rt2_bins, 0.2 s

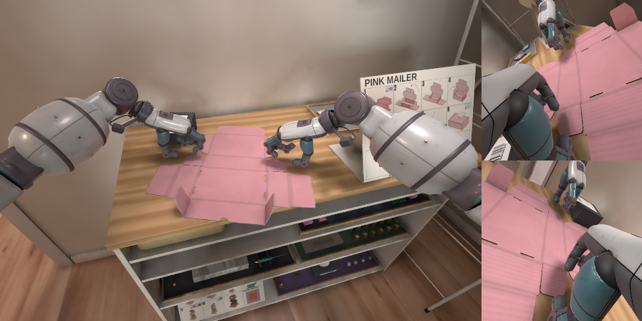R 790 -138 27, 6 16 -99, 34 92 17, 28, tips 24 25 134, 25 92 135, 9 54 93. L 823 178 28, 3 -17 -99, -15 97 -17, 28, tips 24 -25 134, 24 -92 135, 8 -55 93. Base. Head 0 41. Camera 228 0 512, 76 0 -65, 0 -100 0

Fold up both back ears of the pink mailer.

0 128 128 128 128 128 128 195 128 128 128 128 128 128 128 128 128 128 128 128 128 128 128 194 128 128 128 128 128 128 128 128 128 128 128 128 128 128
